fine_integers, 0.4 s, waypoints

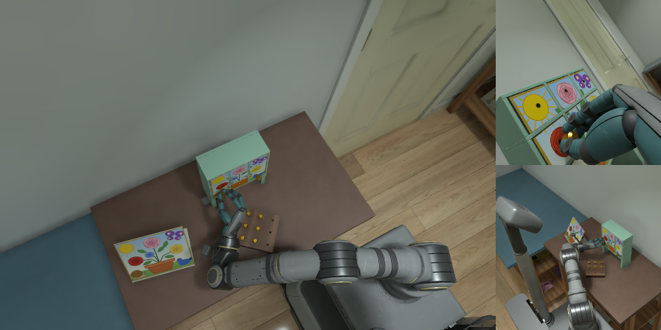R 459 348 156, 100 1 -1, 1 -96 26, 6, tips 13 28 105, 20 45 106, 5 50 106. Base. Camera 144 461 1098, 35 -20 -91, -46 -89 2
45929,34839,15624,20964,2883,20669,641,1252,2832,10458,2047,4496,10587,545,4971,10565,0,0,0

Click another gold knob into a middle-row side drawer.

46575,34746,15625,21008,2899,20631,0,1278,3929,10145,1927,4067,10450,515,4269,10265,-1,0,0
